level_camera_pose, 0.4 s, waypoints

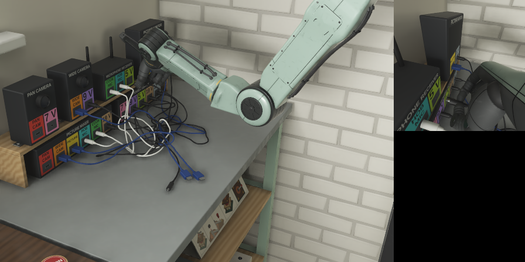R -157 584 1436, -43 87 24, 49 0 87, 0, tips 22 42 129, 25 66 131, 8 54 76, -14 51 68. Base. Camera 707, 1 46 89, 100 -2 0
R461646609457587524549500587000t500500500i500500500m500500500r500500500 B500500500

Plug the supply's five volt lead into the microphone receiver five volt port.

R461646609457587524550500587000t501505498i501495497m500500499
